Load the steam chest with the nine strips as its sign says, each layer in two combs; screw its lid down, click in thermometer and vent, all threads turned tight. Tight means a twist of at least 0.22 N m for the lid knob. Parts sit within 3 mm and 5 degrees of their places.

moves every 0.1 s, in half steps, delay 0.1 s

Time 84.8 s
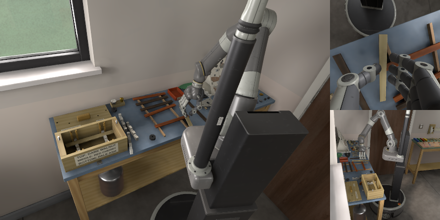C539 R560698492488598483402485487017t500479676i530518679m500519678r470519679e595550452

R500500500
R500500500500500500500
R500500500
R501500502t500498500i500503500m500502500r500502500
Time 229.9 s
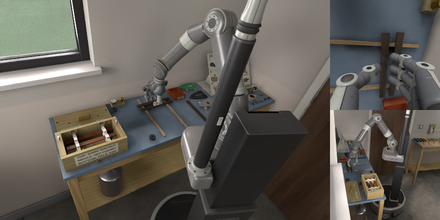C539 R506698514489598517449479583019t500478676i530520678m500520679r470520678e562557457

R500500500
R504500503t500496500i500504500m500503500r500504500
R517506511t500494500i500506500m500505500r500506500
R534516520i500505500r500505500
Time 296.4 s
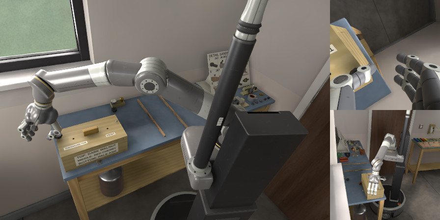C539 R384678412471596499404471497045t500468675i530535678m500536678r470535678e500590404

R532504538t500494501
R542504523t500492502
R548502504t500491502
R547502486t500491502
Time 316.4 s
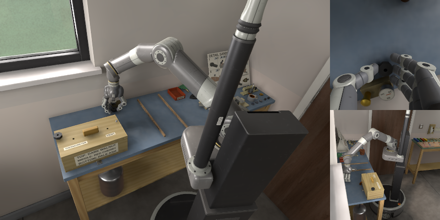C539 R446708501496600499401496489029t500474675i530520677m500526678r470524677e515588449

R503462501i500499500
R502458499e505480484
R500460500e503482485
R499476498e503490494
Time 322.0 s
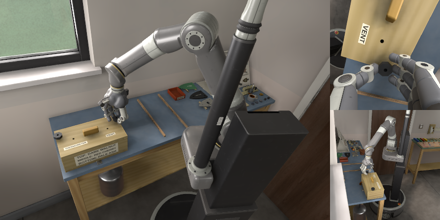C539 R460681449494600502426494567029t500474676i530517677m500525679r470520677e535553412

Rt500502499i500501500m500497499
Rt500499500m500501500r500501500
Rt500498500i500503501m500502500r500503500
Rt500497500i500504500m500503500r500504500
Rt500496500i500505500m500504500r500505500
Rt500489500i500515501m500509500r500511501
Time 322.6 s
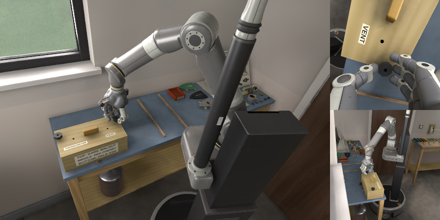C539 R460681449494600502426494566034t500471676i530520677m500528679r470523677e535553411

Rt500492500i500514501m500507499r500511501
Ri500512501
hold
Rr500502500
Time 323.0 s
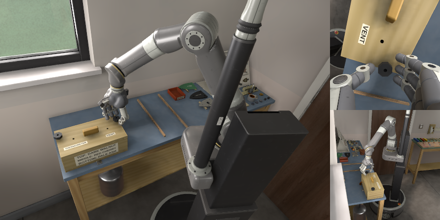C539 R460681449494600502426494566049t500463676i530534678m500535678r470534678e535553411

R500498500505500504500
R500496500510500510500r500501500
R502494499515500515500
R503494501517502516500
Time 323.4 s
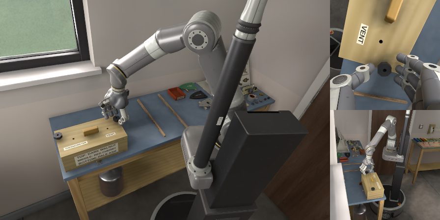C539 R460680449489599507426487566050t500463676i530535678m500536678r470535678e537551410

R501494502517502516500
R500494500516500512500
R502496499511500508500
R502500499504500503500
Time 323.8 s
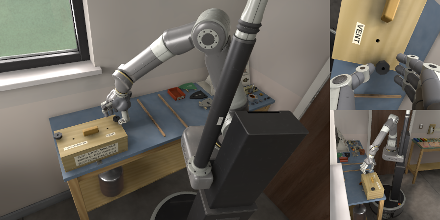C539 R460679450479596519429472564050t500463676i530535678m500536678r470535678e542548405

hold
hold
R494500506
R486498508
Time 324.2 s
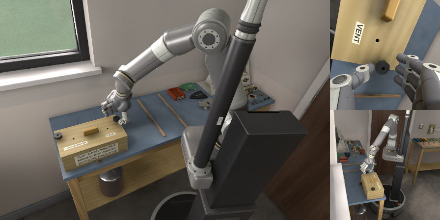C539 R459679450478596519429471564050t500463676i530535678m500536678r470535678e542548404

R474500498
R462500489
R452500496
R452500512t500505499
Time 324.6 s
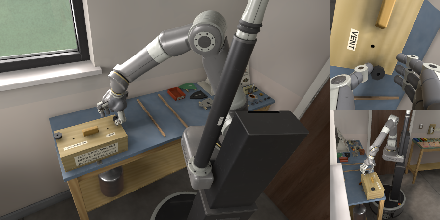C539 R452679449479596519429471564054t500459676i530535678m500536678r470535678e537551404

R462500532
R476500545t500506499
R495500550t500506499
R514502551
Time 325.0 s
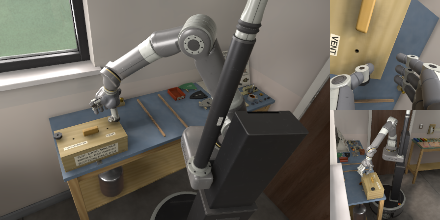C539 R446679454478596519429471564050t500463676i530535678m500536678r470535678e533553406

R534502543
R546502527t500496501
R550502505t500494501
R549504485t500492502
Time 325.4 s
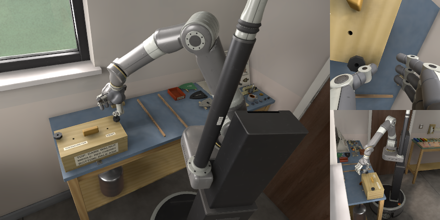C539 R452678462478596519429471564044t500469674i530535678m500536678r470535678e535552411

R540504469t500491502
R526502456t500490502
R506500452t500491501
R486500449
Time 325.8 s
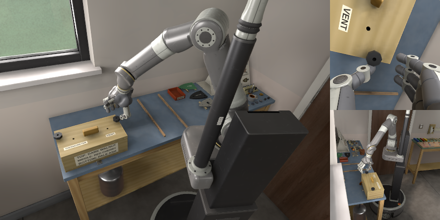C539 R460679457478596519429471564050t500463676i530535678m500536678r470535678e541549409

R468502458
R456502474
R453500493t500502500e469518489
R455500513t500504500
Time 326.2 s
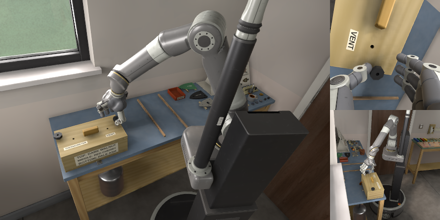C539 R453679449478596519428471564057t500456676i530535678m500536678r470535678e539550405

R463500529t500506500
R477500542t500507500
R497500549t500507499
R516502551t500506499
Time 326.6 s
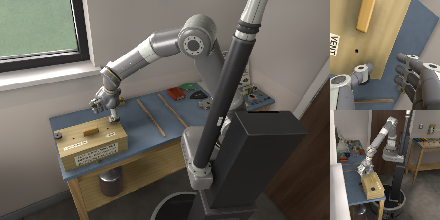C539 R446679454478596519429471564052t500460676i530535678m500536678r470535678e533554406

R534502543
R546502527
R550504505t500496501
R549504485t500494501
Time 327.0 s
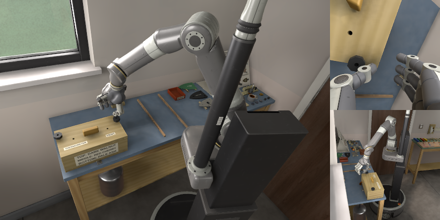C539 R452678463478596519429471564045t500468675i530535678m500536678r470535678e535552410

R538502470t500493501
R526502456t500491502
R507502451
R487500446t500492501
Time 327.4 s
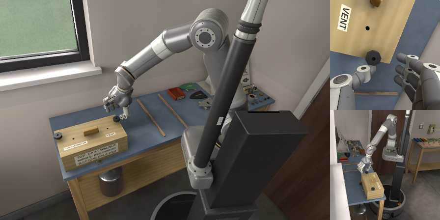C539 R460679457478596520429471564049t500464676i530535678m500536678r470535678e541549408

R467500456t500496501
R456502474
R454500495t500502500
R455502513t500504499
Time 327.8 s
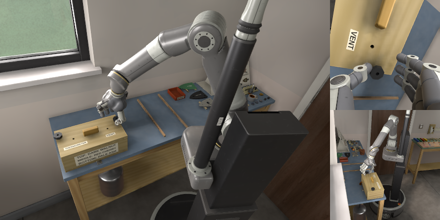C539 R453679449478596519428471564057t500456677i530535678m500536678r470535678e539550404

R462502530t500506499
R475502543t500507499
R495500550t500508499
R516500551t500506499
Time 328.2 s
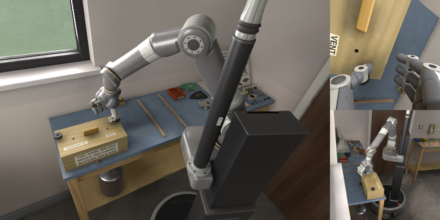C539 R446679455478596519429471564052t500460676i530535678m500536678r470535678e533553407

R536500542
R546502525
R549504503t500496501
R547504486t500495501
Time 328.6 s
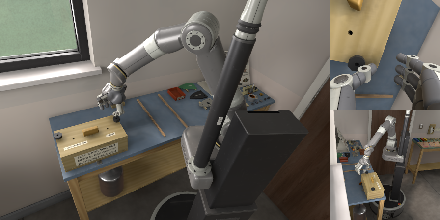C539 R454679462478596519429471564044t500468675i530535678m500536678r470535678e537551411

R538502468t500493501
R526502456t500492502
R507502451t500492502e509494470
R487500446t500492502
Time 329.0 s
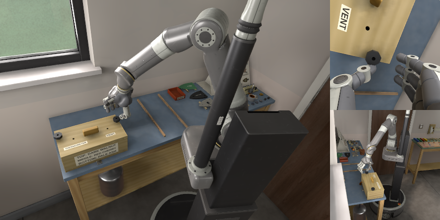C539 R460679457478596520429471564048t500465675i530535678m500536678r470535678e541549409

R465500453t500495501
R456502474
R455500497t500502499
R457502512t500504499
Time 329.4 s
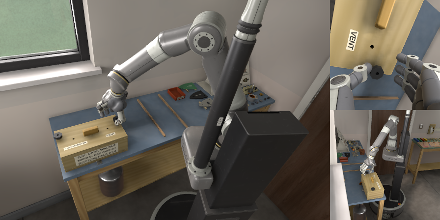C539 R453679449479596519428471564057t500456677i530535678m500536678r470535678e539550404

R463502529t500506499
R475500543t500507499
R495500550t500508499
R515500549t500507499
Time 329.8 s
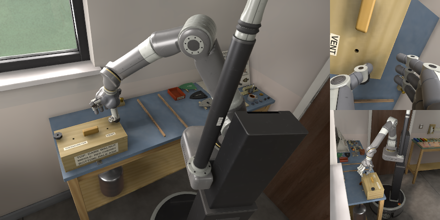C539 R446679455478596519429471564053t500460676i530535678m500536678r470535678e533554406

R533502541
R544502526t500499500
R548502506t500496501
R547502486t500495501
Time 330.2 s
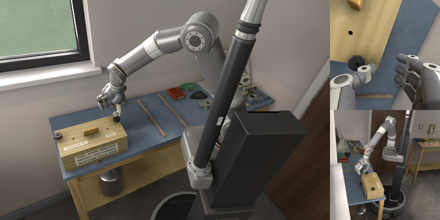C539 R453679462478596519429471564045t500468675i530535678m500536678r470535678e535552411

R538502470t500494501
R526502456t500493501
R507502451t500492501
R489500447t500492502
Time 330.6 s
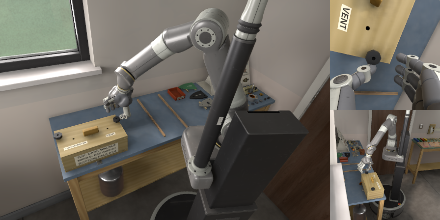C539 R460679457478596520429471564048t500465675i530535678m500536678r470535678e541549409

R489500458t500495501
R501502477t500499501
R508500493t500501500
Rt500503500
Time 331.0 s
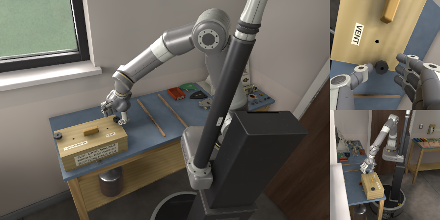C539 R459679449478596519429471564054t500459676i530535678m500536678r470535678e542548405

hold
R500500500t500503499
Rt500505499i500496500m500496500r500496500
R503500501497492495500t500505499i500498500m500498500r500498500
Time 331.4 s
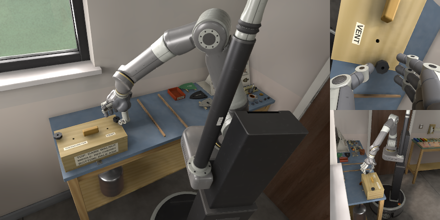C539 R459679450478596519429471564051t500461676i530535678m500536678r470535678e542548405

R500504500495484487500t500515496i500492498m500492498r500493498
R498506501492476481500t500504500i500498500m500498500r500498500
R498508501489472479500t500514496i500492498m500492498r500492498
R497506504487470480500t500497502i500502501m500501501r500501501
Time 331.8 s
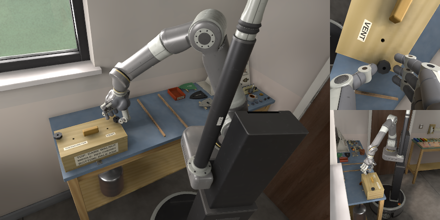C539 R460680449488599511416484552037t500470675i530529677m500530677r470530677e539550410

R499508503487470480500t500496502r500502501
R497506504487474484500t500493502
R498506501489480488500e476518515
R500502500494490494500t500499500m500501500
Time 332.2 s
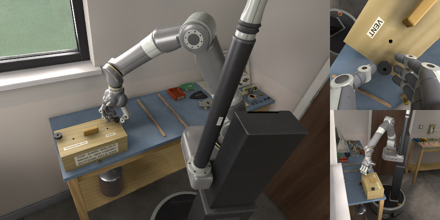C539 R460681450498600502407498537041t500466676i530531678m500531678r470531678e534553415

hold
R502500499
R503502501500500500500
R500500500t500505500i500496500m500496500r500496500
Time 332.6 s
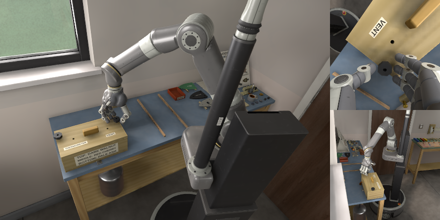C539 R460682450500600500406500535043t500466676i530531678m500531678r470531678e532555415

Rt500512500i500488500m500488500r500488500
Rt500508498i500496499m500496499r500496499
Rt500503500i500498500m500498500r500498500
Rt500502500i500499500m500499500r500499500
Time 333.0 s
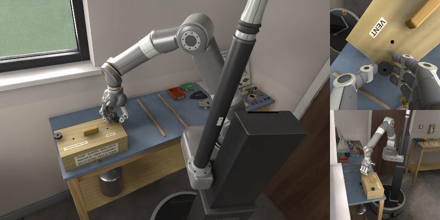C539 R460682450500600500406500535031t500472676i530524678m500526678r470524678e532555415

Rt500515495i500492498m500490498r500492498
Rt500528488i500485495m500484495r500485495
Rt500535483i500482494m500480493r500482494
hold
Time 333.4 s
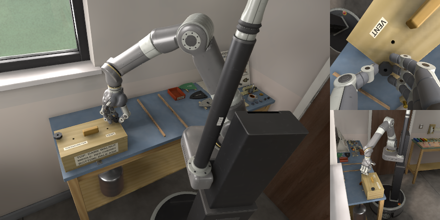C539 R460682449500600500406500535028t500476675i530515675m500526678r470515675e532555415

Rt500531485m500476492
R493498504500506500500t500529486m500474492
R493498504500546500500t500527487i500499500m500475492r500499500
R493498504500580500500t500526488i500501501r500501501
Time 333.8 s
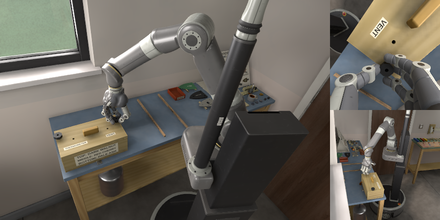C539 R461682449500600500409500541027t500478674i530506672m500528678r470506672e533555415

R493498504500560500500t500525489m500476493r500502501
Rt500524490i500502501m500477493r500502501
Rt500523490i500502501r500502501
Rt500522491i500502501m500478494r500502501
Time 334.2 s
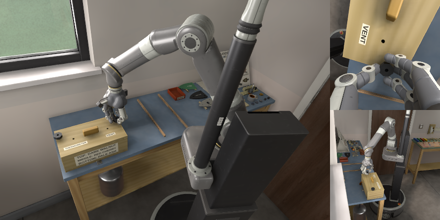C539 R460682449500600500428500569027t500478675i530507673m500528678r470507673e532555412

R494498506500506500500t500521491i500502501m500479494r500502501
R494498506500536500500t500520492r500502501
R496498505500566500500i500502501m500480494
R496498505500580500500t500520492
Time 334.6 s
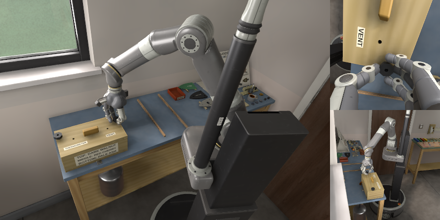C539 R460682449500600500441500581027t500477675i530509674m500527678r470509674e531555412

R497500506500578500500r500501500
R497500506500550500500
Rt500519492i500501500m500481494r500501500
hold
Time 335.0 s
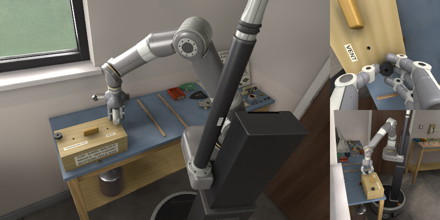C539 R460682449500600500481500598028t500477675i530510674m500527678r470510674e530556408

hold
R499498507500546500500t500520492m500480494e490506481
R499498507500582500500t500521492i500499500r500499500
R499500507500562500500
